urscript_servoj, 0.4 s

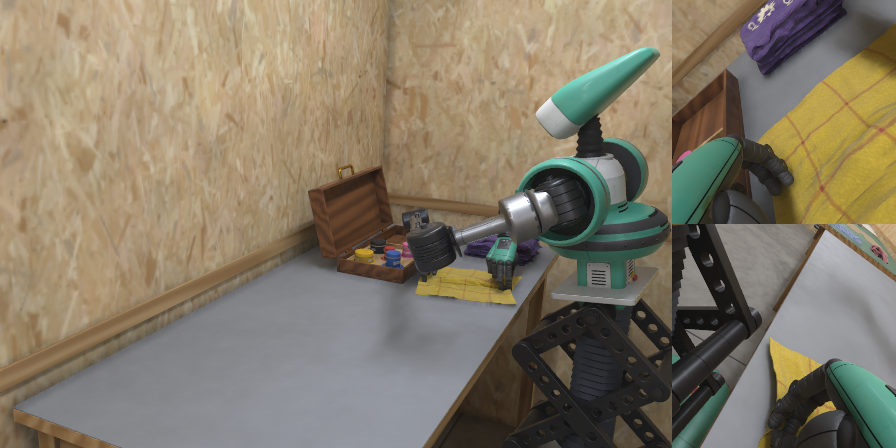R joints 58 67 -78 137 84 -53 -32, 253 -78 14, -10 -1 -100, -9 100 0, 0, tips 14 44 122, 23 55 124, 5 55 123, -10 43 56, -22 42 51. L joints 71 33 -79 95 83 -51 -25, 475 -29 16, 2 -3 -100, -17 99 -4, 52, tips 15 -9 124, 24 -78 125, 6 -76 125, -10 -40 66, -22 -39 60. Torso joints 226. Base. Camera -377 1721 690, 54 -80 -26, -82 -57 2
servoj([1.0050, 1.1627, -1.3658, 2.3956, 1.4625, -0.9307, -0.5520]) # right
rq_move(255) # right
set_thumb([0.014, 0.044, 0.122]) # right
set_index([0.023, 0.055, 0.124]) # right
set_middle([0.005, 0.055, 0.123]) # right
set_ring([-0.010, 0.043, 0.056]) # right
set_little([-0.022, 0.042, 0.051]) # right
servoj([1.2456, 0.5739, -1.3787, 1.6654, 1.4399, -0.8981, -0.4438]) # left
rq_move(116) # left
set_thumb([0.015, -0.009, 0.124]) # left
set_index([0.024, -0.078, 0.125]) # left
set_middle([0.006, -0.076, 0.125]) # left
set_ring([-0.010, -0.040, 0.066]) # left
set_little([-0.022, -0.039, 0.060]) # left
set_torso([0.226])
set_base([0.000, 0.000, 0.0000])

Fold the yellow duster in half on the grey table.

servoj([1.0022, 1.1607, -1.3695, 2.3902, 1.4584, -0.9305, -0.5540]) # right
set_thumb([0.019, 0.070, 0.108]) # right
set_index([0.021, 0.043, 0.119]) # right
set_middle([0.005, 0.043, 0.117]) # right
set_ring([-0.010, 0.042, 0.056]) # right
set_little([-0.021, 0.041, 0.051]) # right
servoj([1.2401, 0.5768, -1.3792, 1.6660, 1.4392, -0.8913, -0.4490]) # left
rq_move(154) # left
set_thumb([0.015, -0.018, 0.124]) # left
set_index([0.024, -0.076, 0.125]) # left
set_little([-0.021, -0.039, 0.059]) # left
set_base([0.000, 0.000, 0.0002])
